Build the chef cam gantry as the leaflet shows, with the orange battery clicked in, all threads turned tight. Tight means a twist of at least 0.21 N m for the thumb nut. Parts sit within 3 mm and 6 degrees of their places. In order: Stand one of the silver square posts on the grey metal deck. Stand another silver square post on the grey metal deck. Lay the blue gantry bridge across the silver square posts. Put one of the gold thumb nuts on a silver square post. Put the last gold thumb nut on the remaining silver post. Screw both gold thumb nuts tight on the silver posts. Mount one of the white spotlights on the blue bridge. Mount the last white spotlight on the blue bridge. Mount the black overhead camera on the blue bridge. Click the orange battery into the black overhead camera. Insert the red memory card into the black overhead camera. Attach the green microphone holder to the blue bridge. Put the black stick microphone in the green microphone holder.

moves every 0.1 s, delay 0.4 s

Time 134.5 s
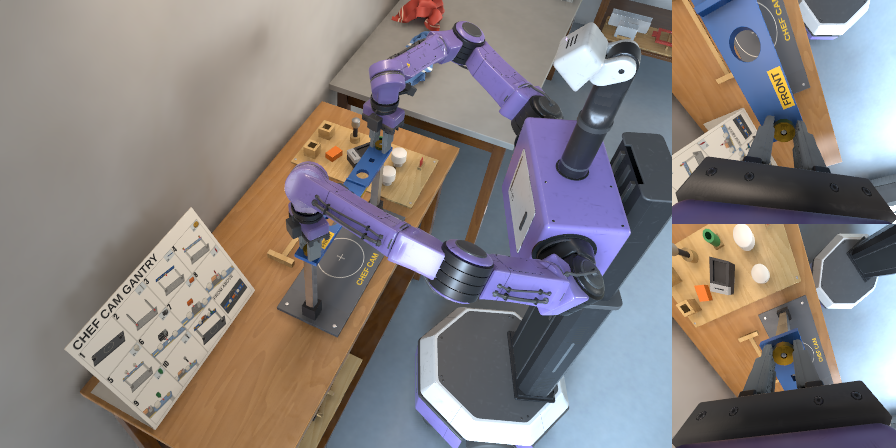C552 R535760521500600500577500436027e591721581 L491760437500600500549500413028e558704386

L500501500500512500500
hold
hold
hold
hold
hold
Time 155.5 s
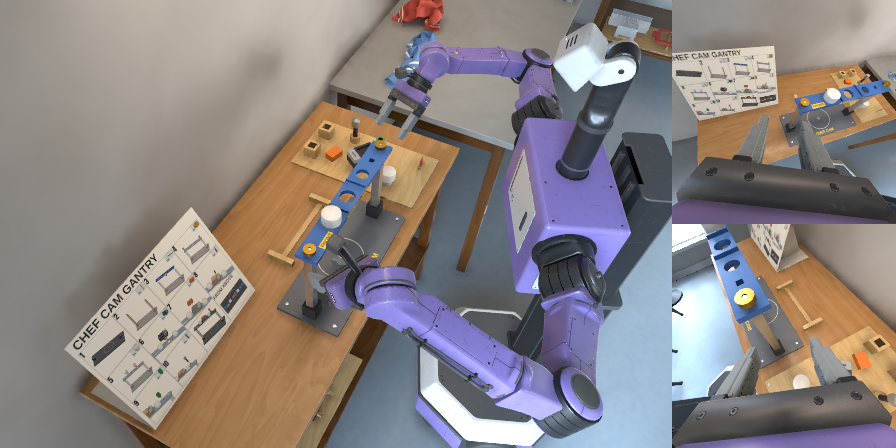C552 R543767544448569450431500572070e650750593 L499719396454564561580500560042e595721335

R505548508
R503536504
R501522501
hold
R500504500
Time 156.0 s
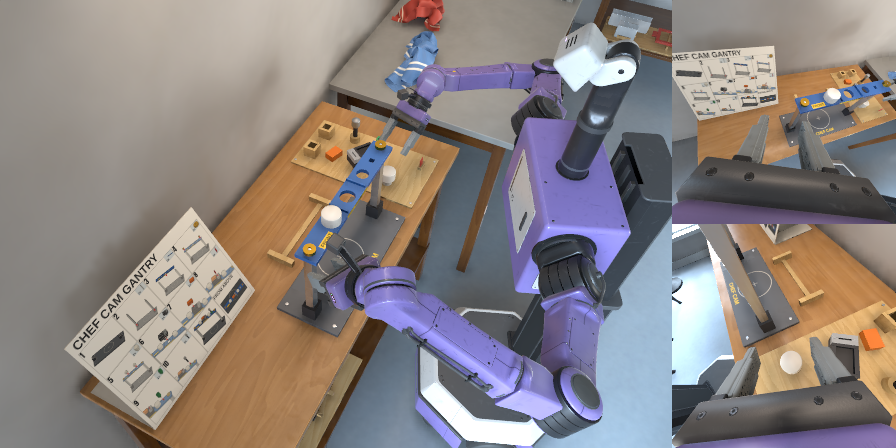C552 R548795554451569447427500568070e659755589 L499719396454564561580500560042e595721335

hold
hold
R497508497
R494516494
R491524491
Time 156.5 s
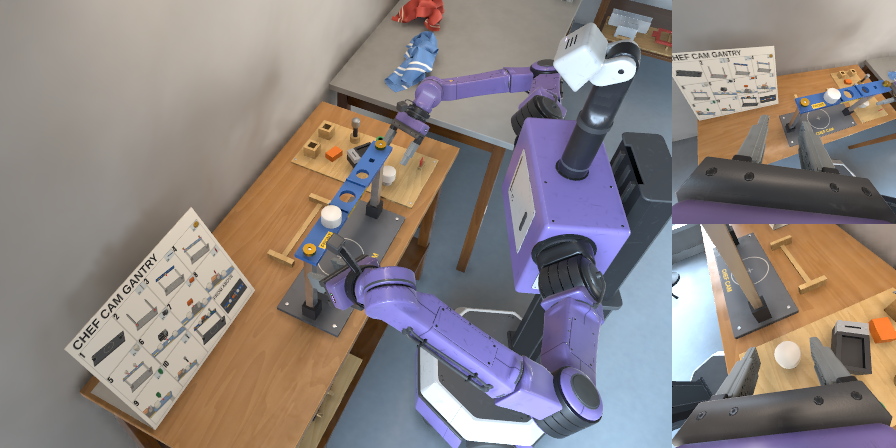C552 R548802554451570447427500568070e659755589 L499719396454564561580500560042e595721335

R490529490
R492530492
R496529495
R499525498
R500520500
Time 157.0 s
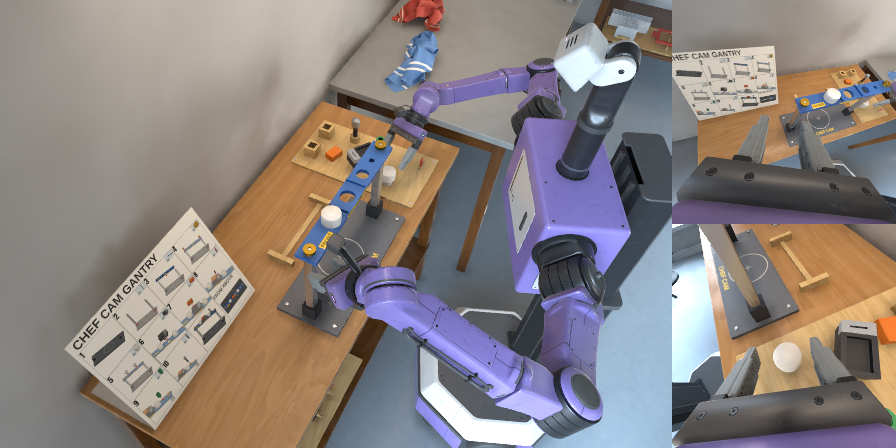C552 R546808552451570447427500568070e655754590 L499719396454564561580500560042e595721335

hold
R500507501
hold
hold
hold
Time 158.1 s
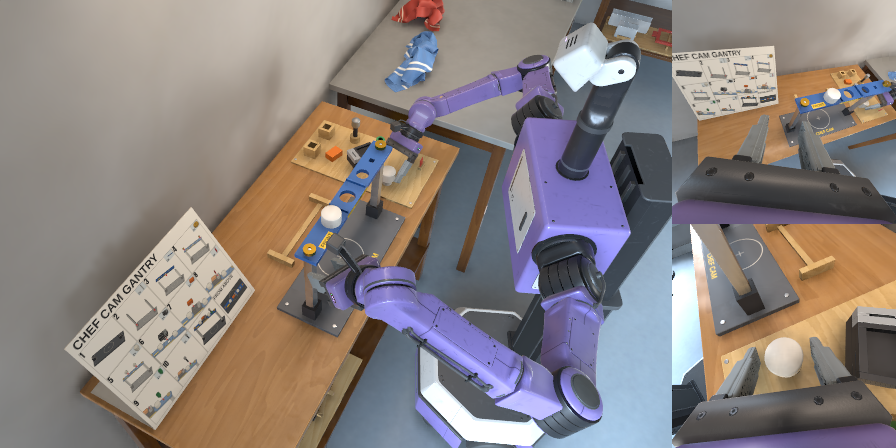C552 R545818551451570448427500568070e651753592 L499719396454564561580500560042e595721335

R500481499499500500490
R500464499
R500448498500500500500
R499436497
R498429495
R497427493
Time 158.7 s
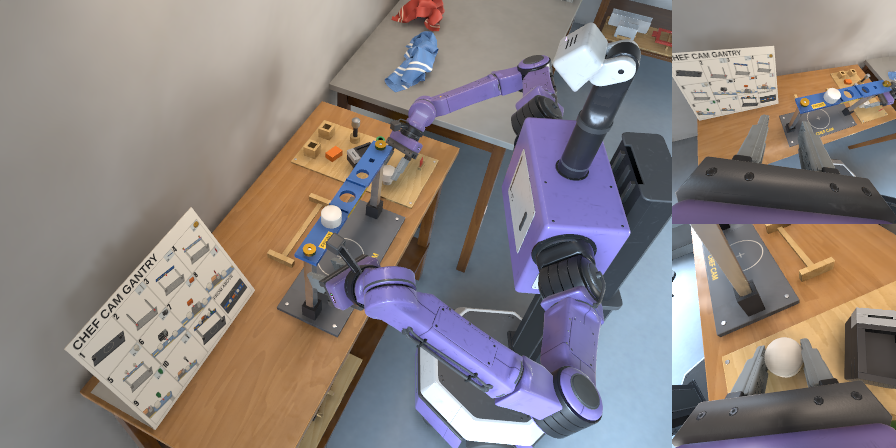C552 R545816551451569447427500568046e651753592 L499719396454564561580500560042e595721335

R496426490
R495426487
R495426485
R494427481
R492428478
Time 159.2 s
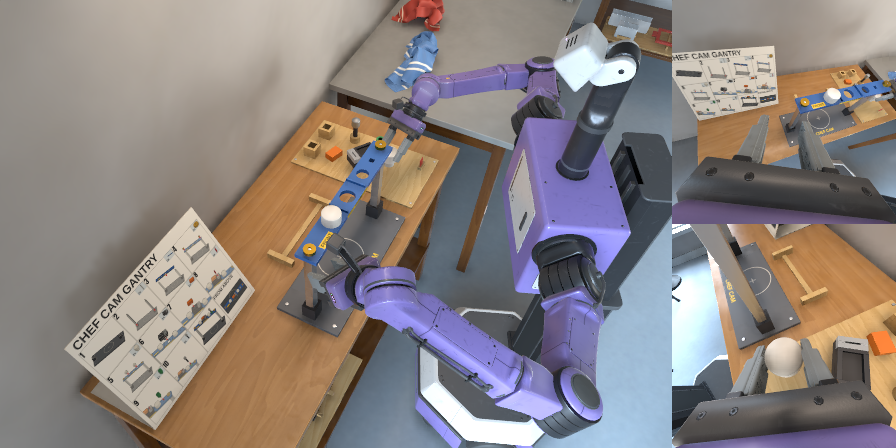C552 R544791549451570447427500568046e654753591 L499719396454564561580500560042e595721335

R490430474
R489432471
R487436465
R485440460
R482448452
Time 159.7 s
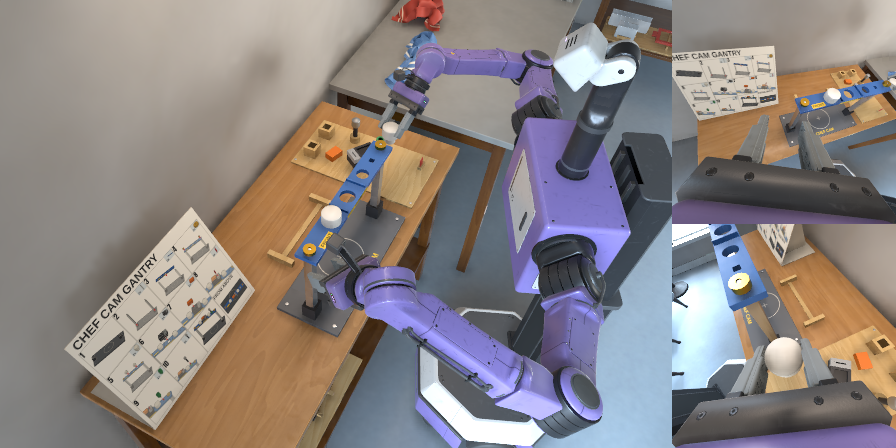C552 R542766544451570447427500568046e648749593 L499719396454564561580500560042e595721335

R479457445
R477473439
R475491436e453459487
R477507440e456470486
R480520448
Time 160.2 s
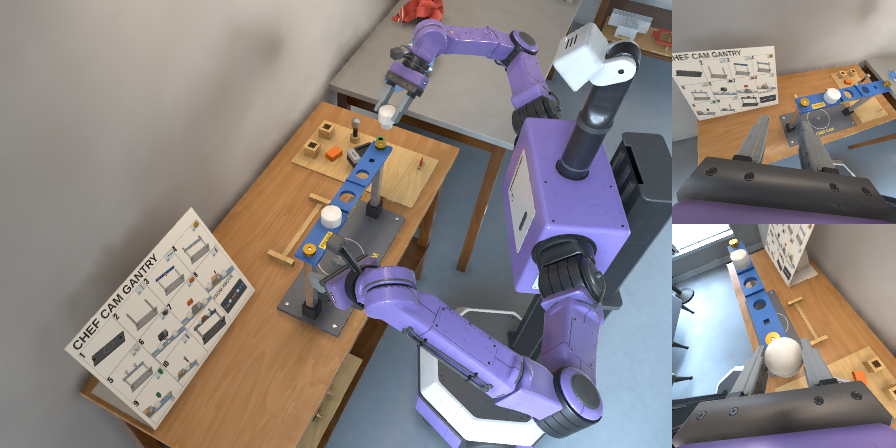C552 R537742531452570447427500568046e633735596 L499719396454564561580500560042e595721335

R484524459
R489523471
R493518482
hold
R499506496
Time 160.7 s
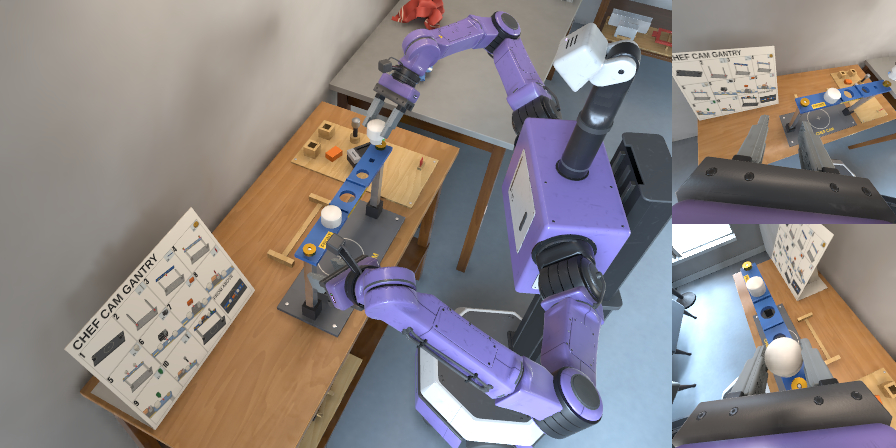C552 R528739507452570448427500568046e613719591 L499719395454564561580500560042e595721335

hold
hold
hold
hold
hold
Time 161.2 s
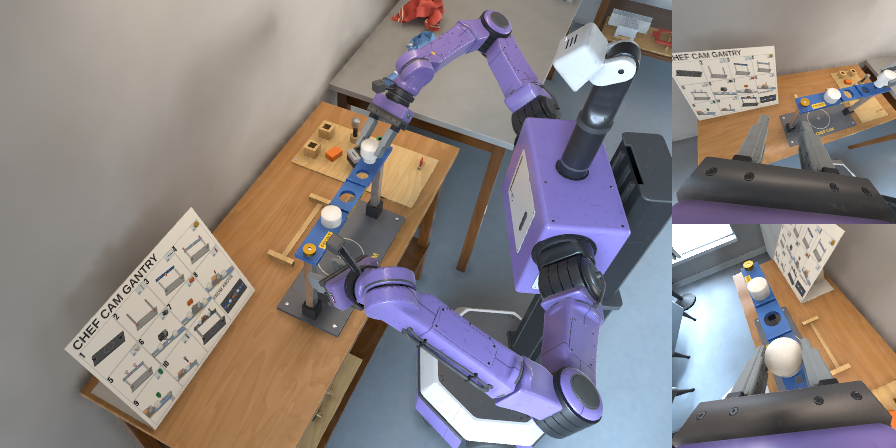C552 R525744501451569447427500568046e610718590 L499719396454564561580500560042e595721335

R494505494
R489510487
R487515485
R488516486
R492515491
R497514496
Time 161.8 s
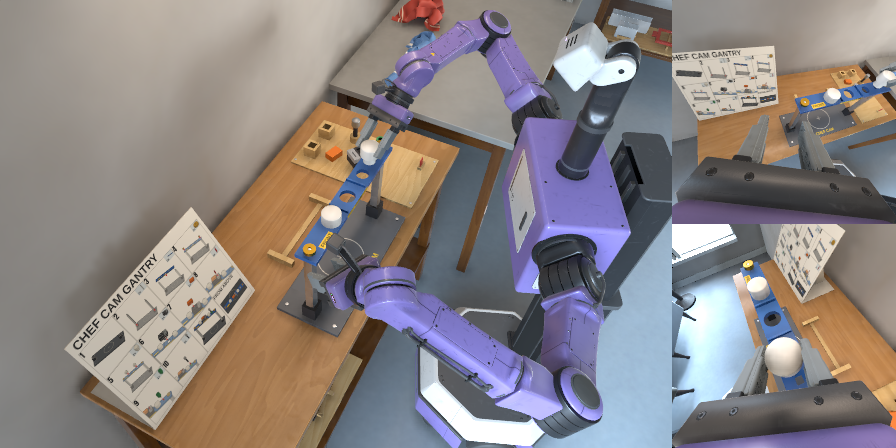C552 R524745500451569447427500568046e608718589 L499719396454564561580500560042e595721335

R499515499
R501517500
R500519500
R500519500
R500514500
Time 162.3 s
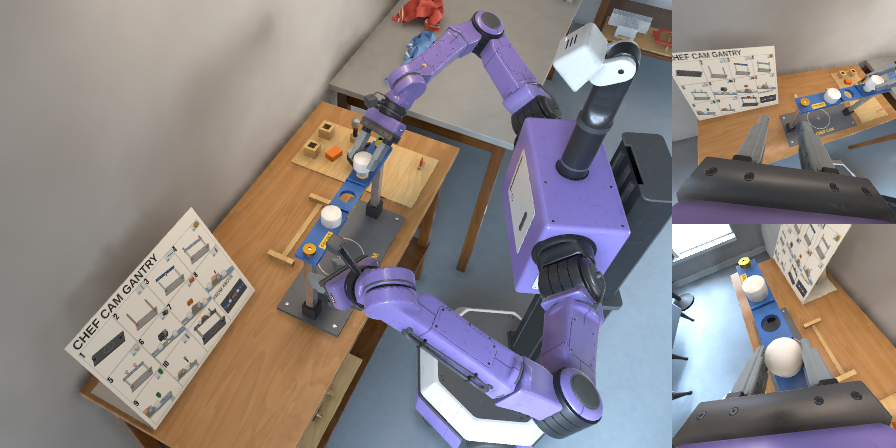C552 R521751496451569447427500568046e604717587 L499719396454564561580500560042e595721335

hold
hold
hold
hold
R501502500500500500513
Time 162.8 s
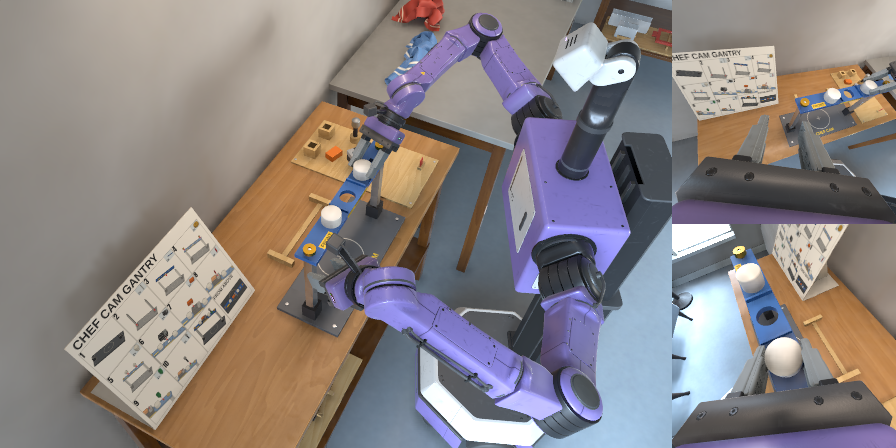C552 R521757496451569447427500568046e604719588 L499719396454564561580500560042e595721335

hold
hold
R500500500
R500498500
R500488500
R499477501
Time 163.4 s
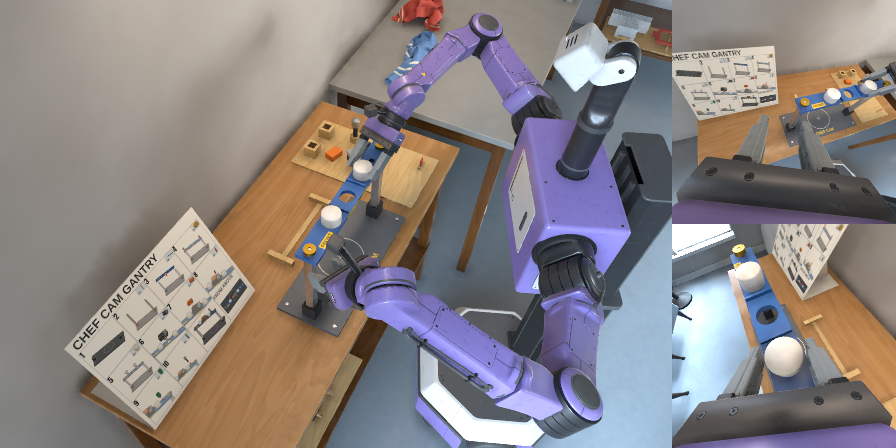C552 R521757496451569447427500568059e604719588 L499719396454564561580500560042e595721335

R497468505501501499500
R495464513502502498503
R490470529504503496500
R487478546506505494504
R485491560508506492500
R487502569509507491504
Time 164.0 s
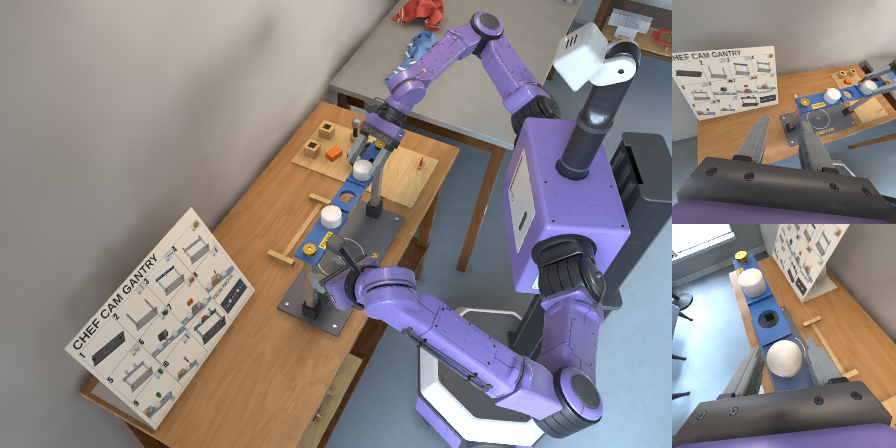C552 R521751497451570448427500568059e604717587 L499719396454564561580500560042e595721335

R491512573509508490500
R495519574509508489503
R500526573509508489500
R504531571509508489500
R508537569509508489500
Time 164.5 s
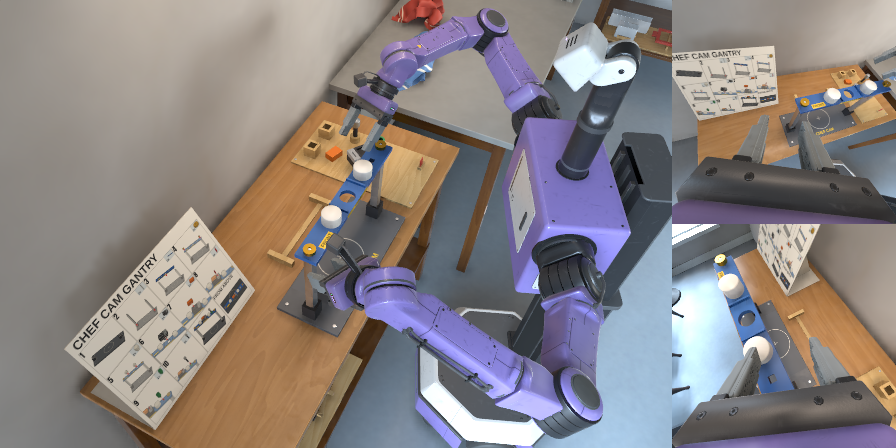C552 R516745512453577456431500572069e607716588 L499719396454564561580500560042e595721335

R512541566509508489500
R515546563509508488500
R518549559509508488500
R519553554508508488500
R520557549508508488500
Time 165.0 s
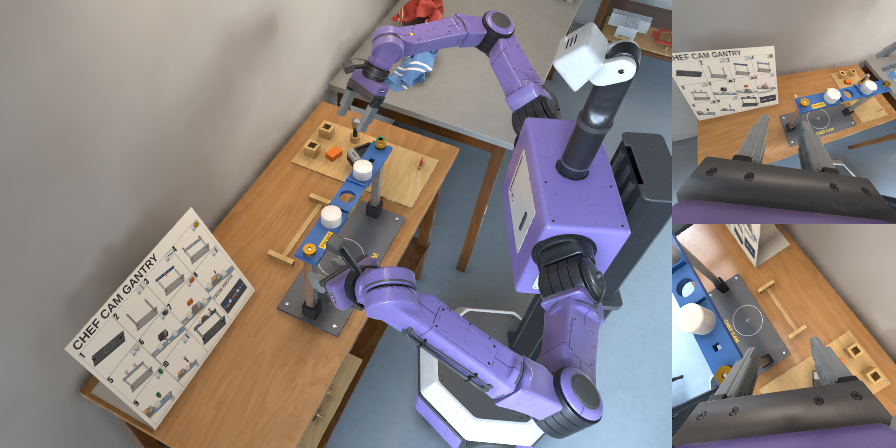C552 R516754539461587469439501579072e613720591 L499719396454564561580500560042e595721335

R520561542508508488500
R519563534507508488500
R516560525506507490500
R512554517505505492500
R507543511504503495500
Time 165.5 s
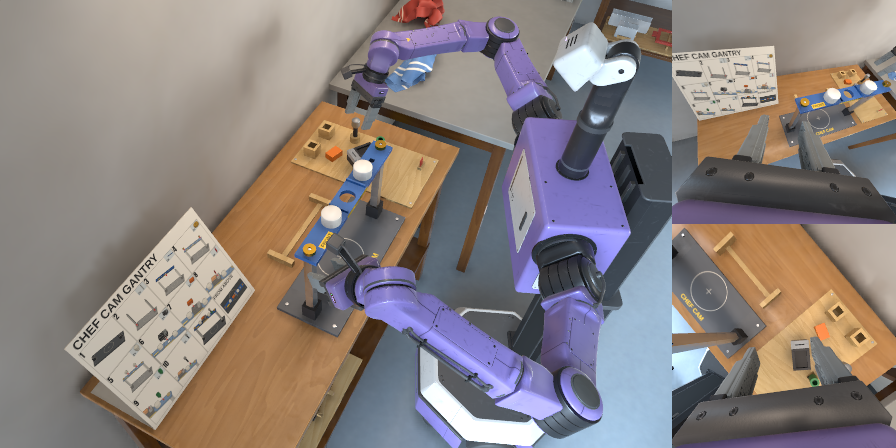C552 R522772562472594482447501585072e618726594 L499719396454564561580500560042e595721335

R505532506502502497500
R502520502
R501510501
hold
hold
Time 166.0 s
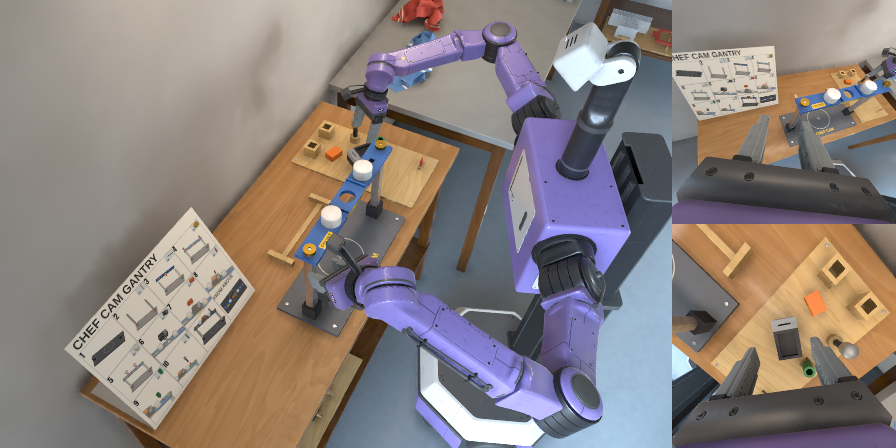C552 R528794571483598491454500589072e618729594 L499719396454564561580500560042e595721335

hold
R498512499500499500500
R497524498
R497534498
R497537499500499500500
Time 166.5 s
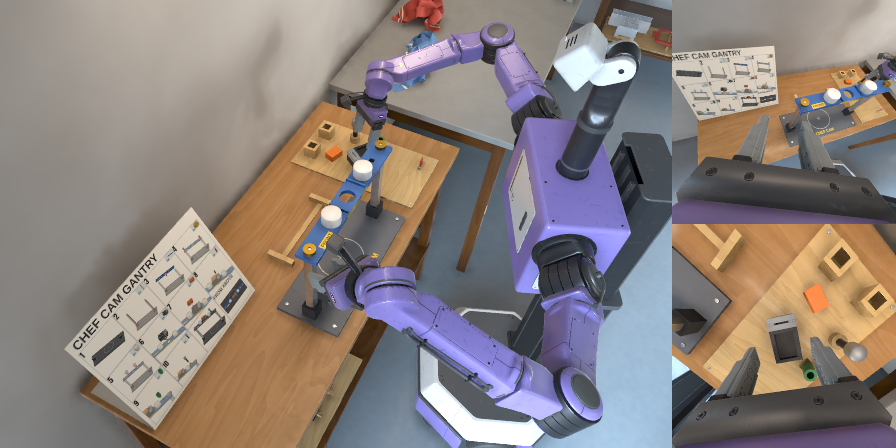C552 R528799572484598492455500590072e618730594 L499719396454564561580500560042e595721335

R498533500
R500528500500499500500
R500518500
R500510500
hold
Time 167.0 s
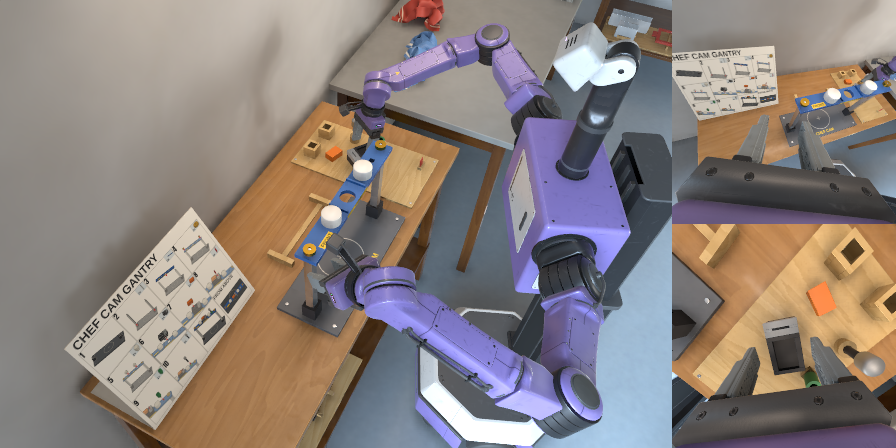C552 R527810572485598492454500589072e614731593 L499719396454564561580500560042e595721335

hold
hold
hold
R501500500500500500460
R501500500500500500460
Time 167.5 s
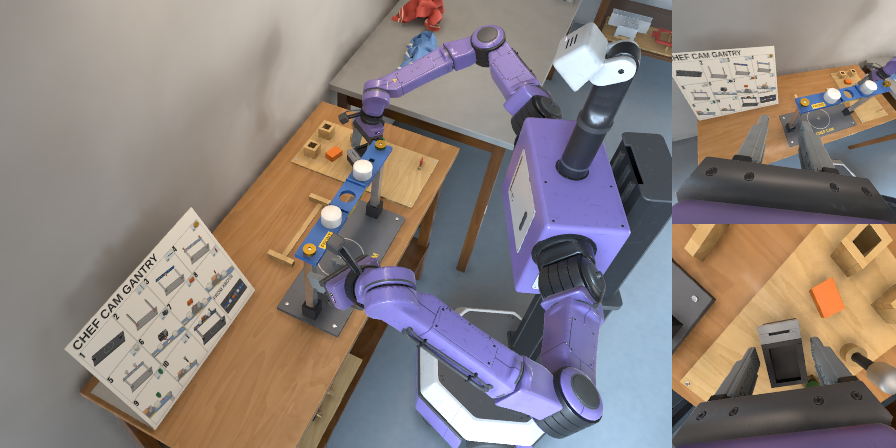C552 R527815572485598492454500589072e612731593 L499719396454564561580500560042e595721335

R500500500500500500460
R500500500500500500490
R500494499500501500490
R499483498500502500490
R493468493500507500500
R484455485500517500500
R476446476500527500500
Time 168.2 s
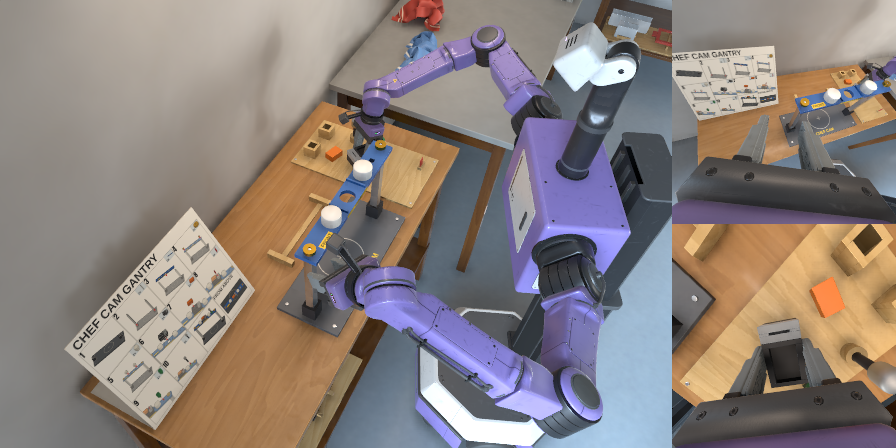C552 R527815572485598492454500589050e612731593 L499719396454564561580500560042e595721335

R471443468501536500500e473478487
R468442462501542500500
R468443459500545500500
R470443456500546501500
R472444453500546501500
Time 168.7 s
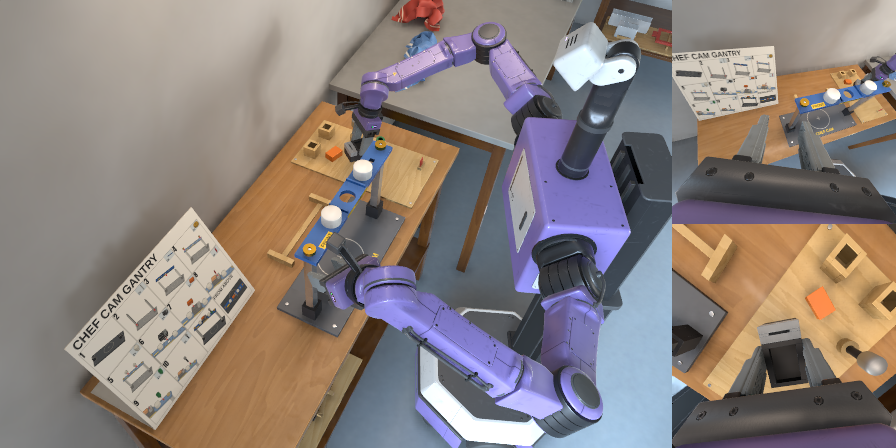C552 R524804569484599494466501594050e611728592 L499719396454564561580500560042e595721335

R474446451500547501500
R476448448500547500500
R478449446500547500500
R481450444500546500500
R484452442500546501500
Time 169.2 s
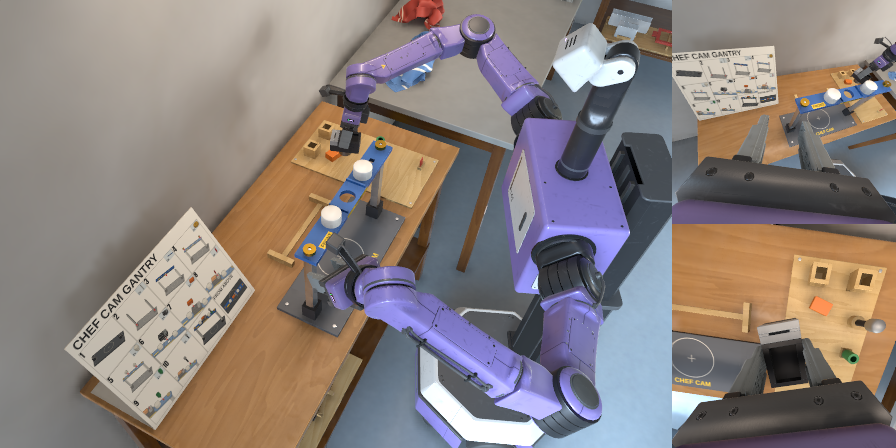C552 R512783554483599504522500598050e598718584 L499719396454564561580500560042e595721335

R488453439500546501500
R492455437500547501500
R496457435500547500500
R500460433500547500500
R505463431500546500500
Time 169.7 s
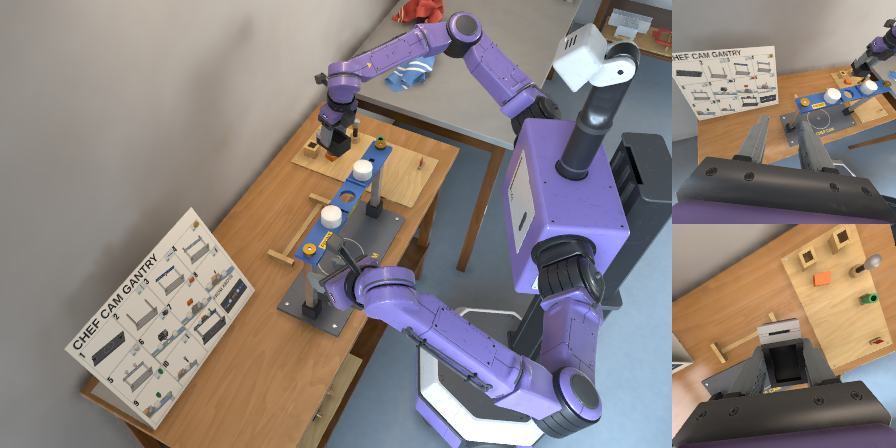C552 R504764534489599513574500567050e583706567 L499719396454564561580500560042e595721335

R511467430500546501500
R517472429500546500500
R521477432500542500500
R524483438500536500500
R523488449500526500500
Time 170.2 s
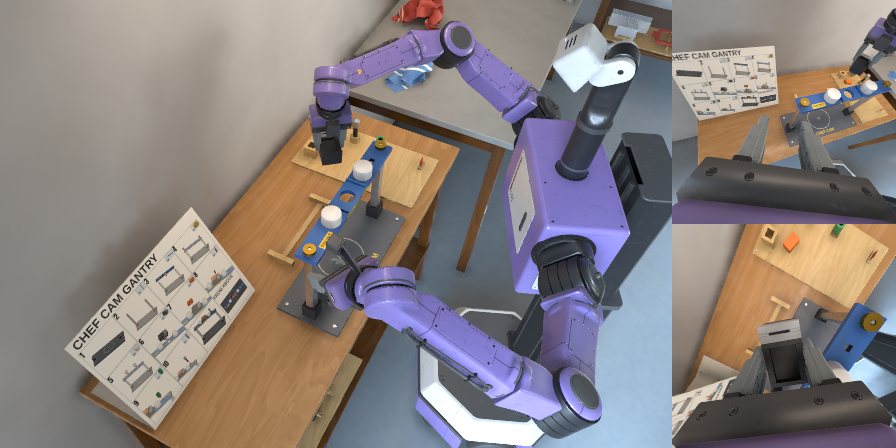C552 R502746507499599517600500506050e573699539 L499719396454564561580500560042e595721335

R520493461500517500500
R515496475
R510498486500505500500
R505499494
hold
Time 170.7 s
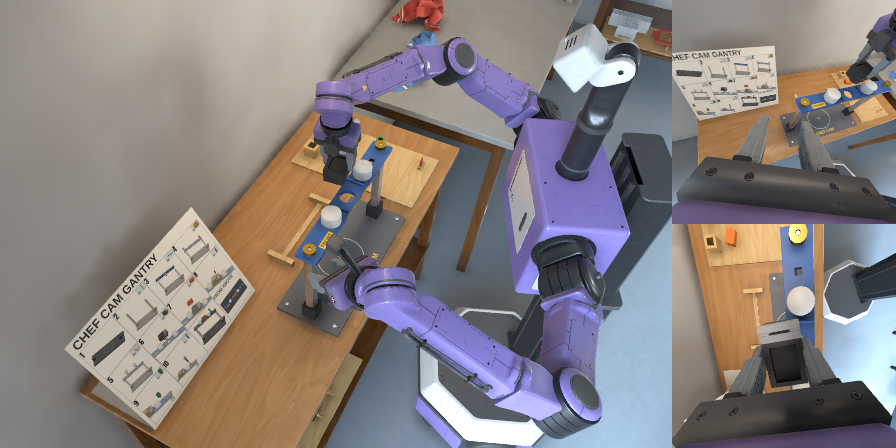C552 R509739485507598516592500461050e572697525 L499719395454564561580500560042e595721335

hold
hold
hold
hold
R501509502
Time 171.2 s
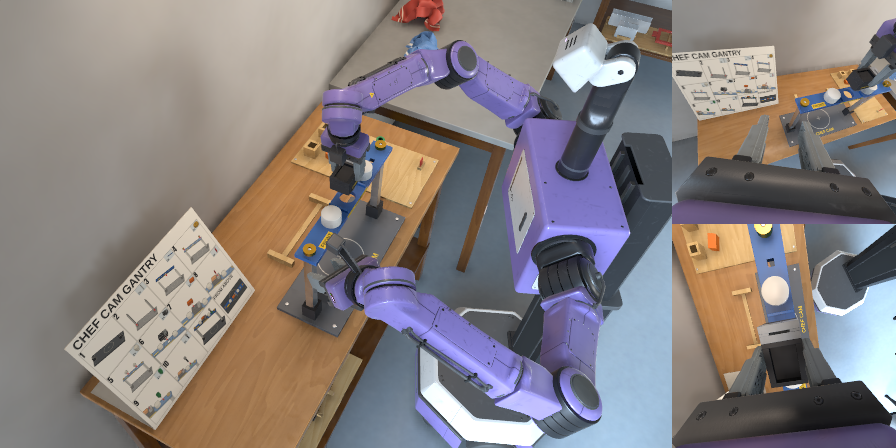C552 R512739478508598515588500453050e572697522 L499719396454564561580500560042e595721335

R502518504
R502523505
R502522504
R502518502
R501515501
R501514500
R500516500
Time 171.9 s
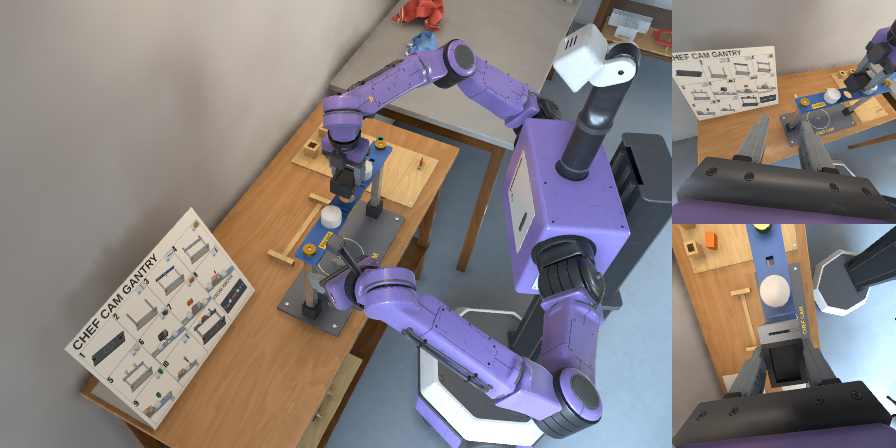C552 R513744479508598516588500453050e571699526 L499719396454564561580500560042e595721335

R500517500
R500517500
R501512500
hold
hold
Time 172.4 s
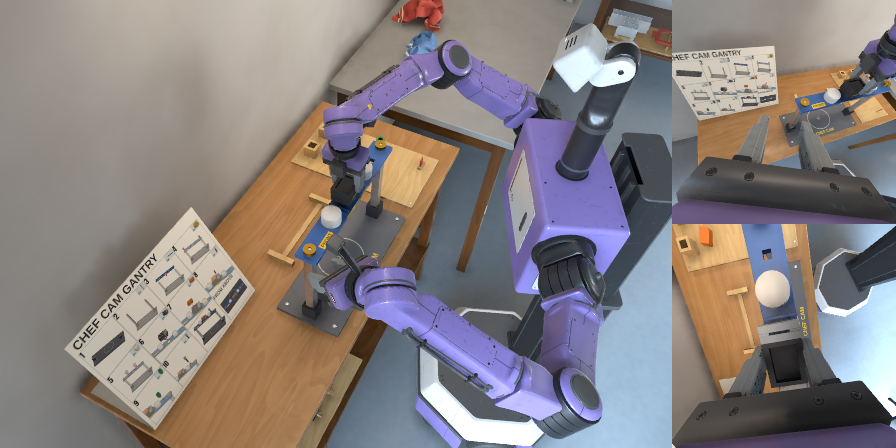C552 R513750479508598515588500453050e570701528 L499719395454564561580500560042e595721335

hold
hold
hold
R500501500500500500511
hold
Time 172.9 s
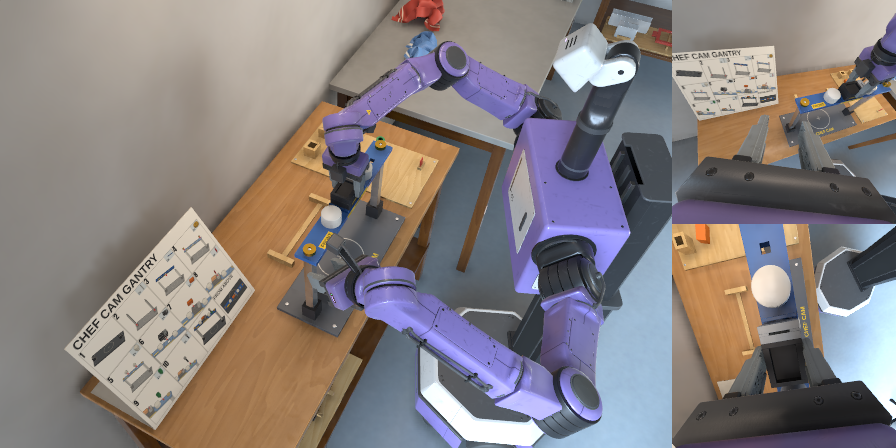C552 R513754479508598516588500453050e569702529 L499719396454564561580500560042e595721335

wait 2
R500494501
R500484501
R500475506500498499500
R500470515501496499500
R500472531504492498500
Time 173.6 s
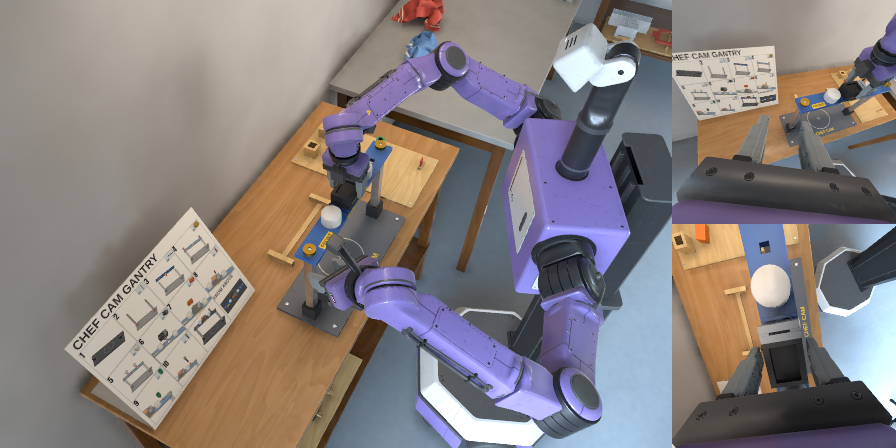C552 R513754479508598516588500453061e569703529 L499719396454564561580500560042e595721335

R500476550507487497500
R499485564509483496504
R499493573511480496500
R498502577511479497500
R498510577512478497500
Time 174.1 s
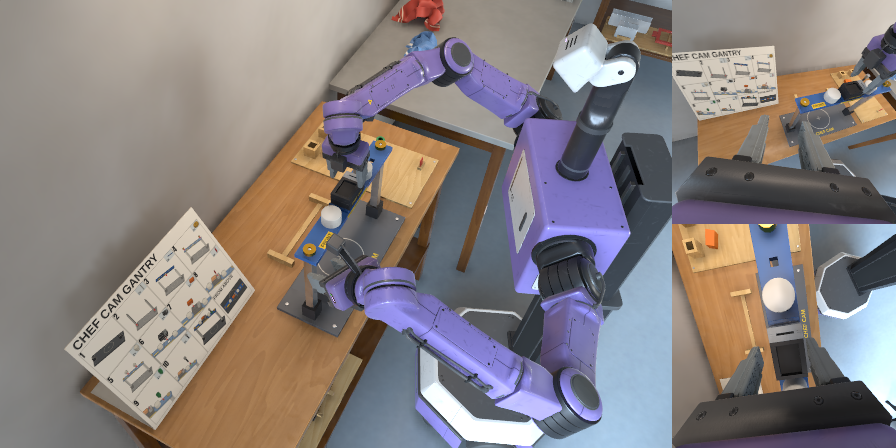C552 R513746483508598517590500456061e571699529 L499719395454564561580500560042e595721335

R498517576513478498504
R498523575513477498500
R497527573513477499500
R497531571513478500500
R496536568513478501500
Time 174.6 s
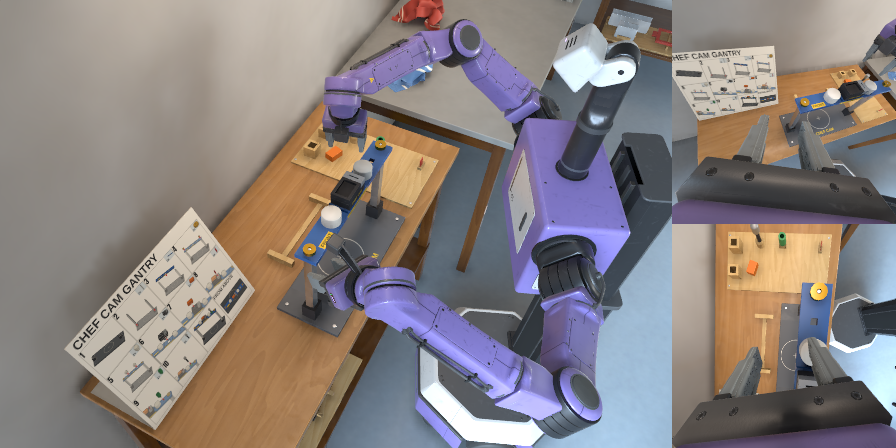C552 R512743508506595531598500479065e577694540 L499719396454564561580500560042e595721335

R496539565513478501500
R496542562512477502500
R496545559512477503500
R496548557512477504500
R496551554512478504500
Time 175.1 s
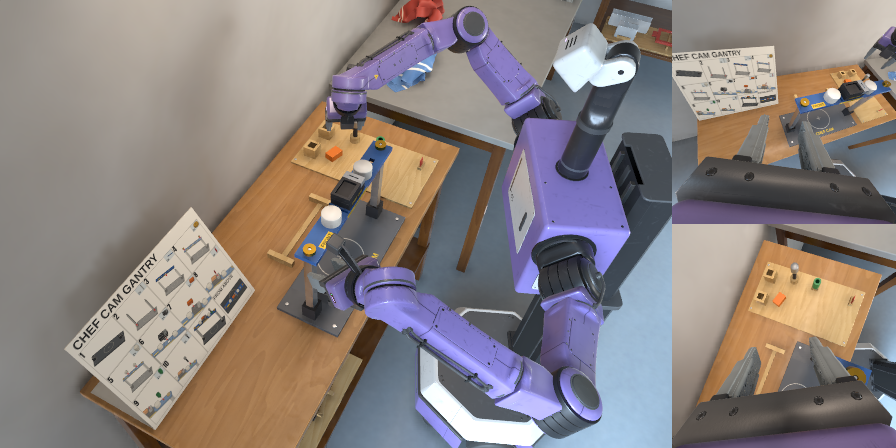C552 R511754536496588547600500508069e583695556 L499719396454564561580500560042e595721335

R496553551511478505500
R496556547511478506500
R496558543510478506500
R496560539510478507500
R496559533509480506500
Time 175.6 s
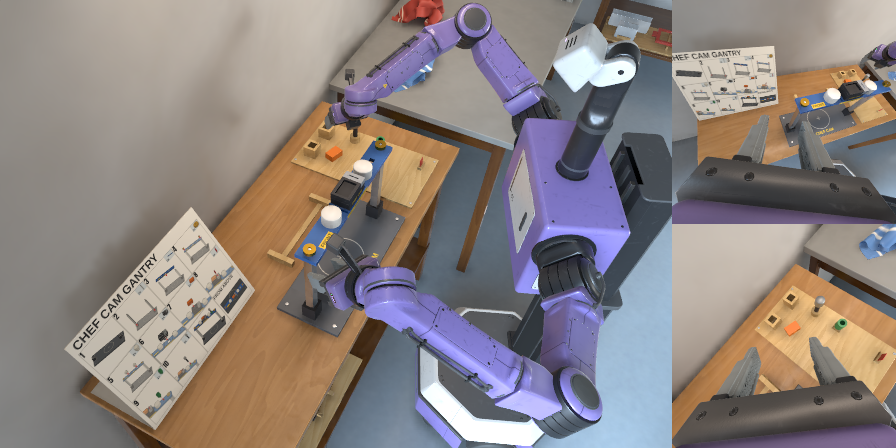C552 R509770559477579556593500537069e590702570 L499719396454564561580500560042e595721335

R497555525507483506500
R498546517505488504500
R498536510503492503500
R499525506
hold
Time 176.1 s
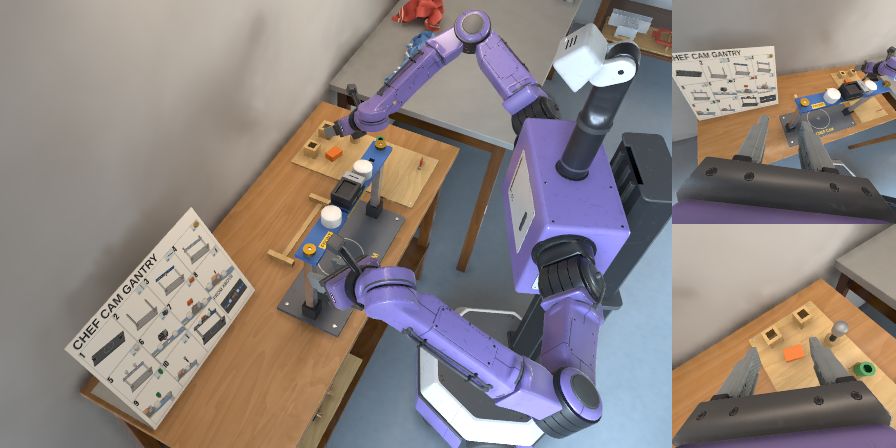C552 R508792576456569557579500562069e595713581 L499719396454564561580500560042e595721335

R500506501500499501500
hold
hold
hold
R497508503
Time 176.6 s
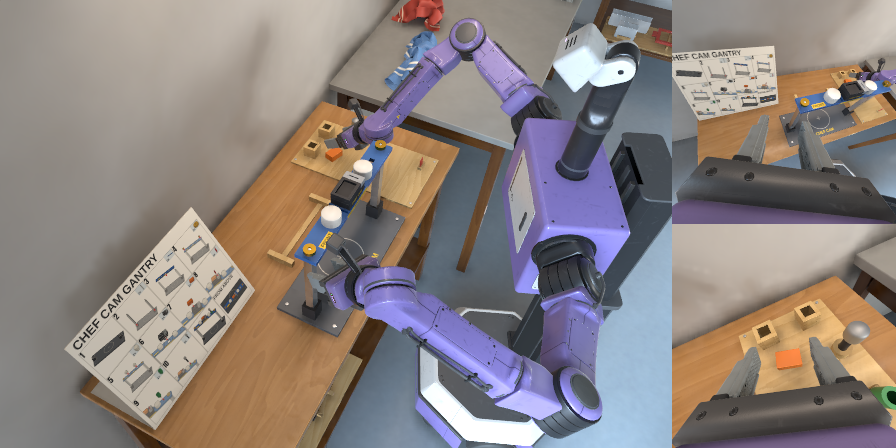C552 R507806580447565555571500570069e595720583 L499719396454564561580500560042e595721335

R493516507
R491524510500499500500
R490529510
R493530508
R496529505
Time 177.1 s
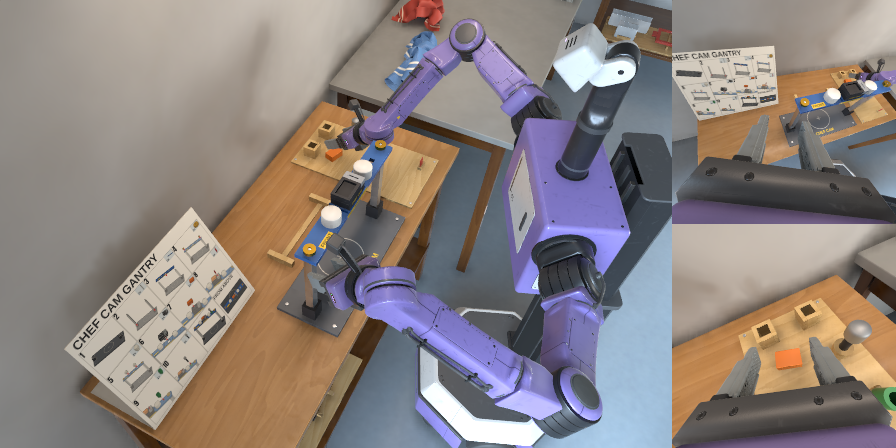C552 R507807580446564554571500570069e595721584 L499719396454564561580500560042e595721335

R498524502
R500519500
R500512500
hold
R500503500
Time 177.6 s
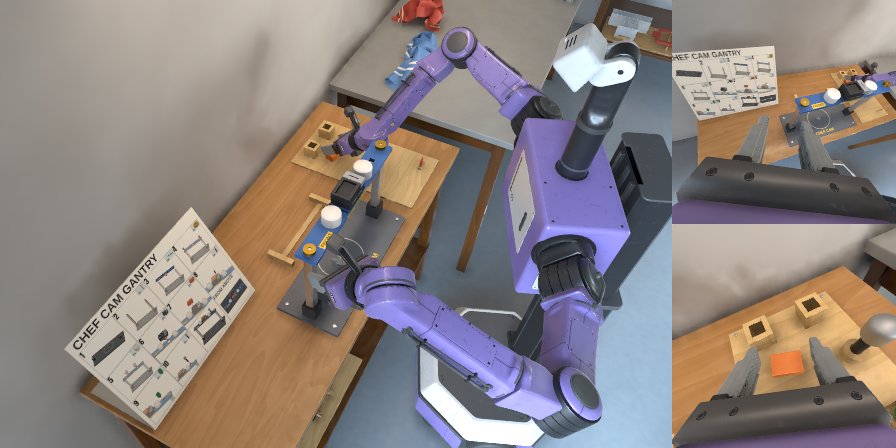C552 R504817584446564554571500571069e590726582 L499719396454564561580500560042e595721335

hold
hold
hold
R500500500500500500460
R500500500500500500460
